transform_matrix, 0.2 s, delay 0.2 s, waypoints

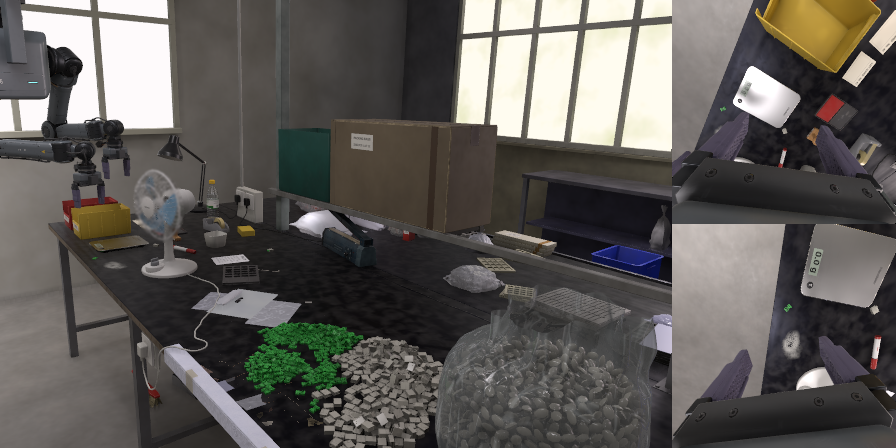R 386 68 244, 0 0 -100, 0 100 0, 94. L 234 314 312, 0 0 -100, 0 100 0, 94. Base. Camera 2285 -1192 697, -50 83 -24, 86 52 3
right matrix: -1.000 0.000 0.001 0.386 0.000 1.000 -0.002 0.068 -0.001 -0.002 -1.000 0.244; gripper: 0.094
left matrix: -1.000 0.000 0.002 0.234 0.000 1.000 -0.001 0.314 -0.002 -0.001 -1.000 0.312; gripper: 0.094
base: 0.000 0.000 0.000

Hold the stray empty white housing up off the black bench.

right matrix: -1.000 0.000 0.001 0.386 0.000 1.000 -0.001 0.068 -0.001 -0.001 -1.000 0.244
left matrix: -1.000 0.000 0.000 0.234 0.000 1.000 0.000 0.314 0.000 0.000 -1.000 0.312
base: 0.089 0.021 0.230
